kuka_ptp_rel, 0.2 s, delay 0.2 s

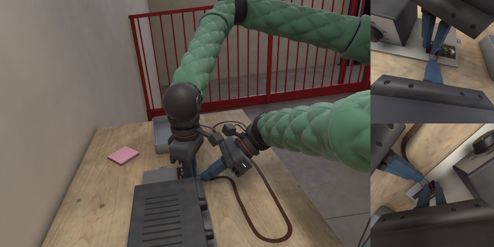R joints -66 144 59 102 -74 70 -87, 789 -150 34, 0 0 -100, 57 82 0, 14. L joints 105 11 -116 114 -143 76 113, 746 -156 17, 82 -10 -57, -12 -99 0, 0. Torso joints 538. Camera 874 383 456, -14 -88 -44, -97 21 -11

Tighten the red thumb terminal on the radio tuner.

; hold
